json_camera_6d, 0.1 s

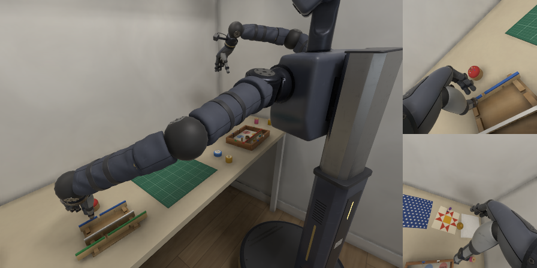R 119 -363 1098, 6 91 42, -46 -35 82, 96, tips 15 -12 123, 21 106 124, 4 106 125, -13 107 122, -28 104 102. L -370 260 639, 2 89 46, 67 33 -67, 14, tips 15 -32 125, 24 -61 125, 6 -61 125, -10 -40 66, -22 -39 59. Base. Camera 542, -6 -91 -42
{"right": {"position": [0.119, -0.363, 1.098], "rotation": [-0.888, 0.243, -0.391, -0.456, -0.348, 0.819], "gripper": 0.096, "thumb": [0.015, -0.012, 0.123], "index": [0.021, 0.106, 0.124], "middle": [0.004, 0.106, 0.125], "ring": [-0.013, 0.107, 0.122], "little": [-0.028, 0.104, 0.102]}, "left": {"position": [-0.370, 0.260, 0.639], "rotation": [0.742, -0.317, 0.590, 0.670, 0.329, -0.665], "gripper": 0.014, "thumb": [0.015, -0.032, 0.125], "index": [0.024, -0.061, 0.125], "middle": [0.006, -0.061, 0.125], "ring": [-0.010, -0.040, 0.066], "little": [-0.022, -0.039, 0.059]}, "base": [0.000, 0.000, 0.000]}

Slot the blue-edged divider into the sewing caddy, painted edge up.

{"right": {"position": [0.119, -0.363, 1.098], "rotation": [-0.888, 0.243, -0.391, -0.456, -0.348, 0.819], "gripper": 0.096, "thumb": [0.015, -0.012, 0.123], "index": [0.021, 0.106, 0.124], "middle": [0.004, 0.106, 0.125], "ring": [-0.013, 0.107, 0.122], "little": [-0.028, 0.104, 0.102]}, "left": {"position": [-0.370, 0.263, 0.641], "rotation": [0.742, -0.317, 0.591, 0.671, 0.329, -0.665], "gripper": 0.014, "thumb": [0.015, -0.032, 0.125], "index": [0.024, -0.062, 0.125], "middle": [0.006, -0.061, 0.125], "ring": [-0.009, -0.039, 0.066], "little": [-0.022, -0.040, 0.058]}, "base": [0.000, 0.000, 0.000]}
